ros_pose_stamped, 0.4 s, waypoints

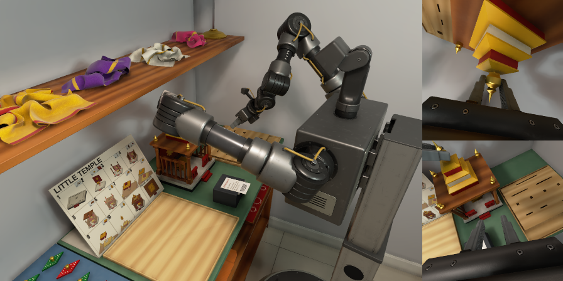R 487 -95 309, 64 -4 -77, -6 -100 0, 34. L 721 -2 322, 40 -71 -58, 87 49 0, 29. Base. Camera -89 866 884, 51 -69 -51, -80 -60 0
right_pose: {position: {x: 0.4874, y: -0.0947, z: 0.3094}, orientation: {x: 0.940, y: -0.028, z: 0.341, w: 0.009}}
right_gripper: {position: 0.0339}
left_pose: {position: {x: 0.7205, y: -0.0019, z: 0.3220}, orientation: {x: 0.446, y: 0.768, z: -0.233, w: 0.397}}
left_gripper: {position: 0.0289}
base: {forward: 0.0000, left: 0.0000, turn_left: 0.000}

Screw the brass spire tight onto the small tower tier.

right_pose: {position: {x: 0.4874, y: -0.0949, z: 0.3093}, orientation: {x: 0.940, y: -0.028, z: 0.341, w: 0.009}}
left_pose: {position: {x: 0.7209, y: -0.0013, z: 0.3209}, orientation: {x: 0.567, y: 0.685, z: -0.291, w: 0.354}}
left_gripper: {position: 0.0240}
base: {forward: 0.0000, left: 0.0000, turn_left: 0.001}
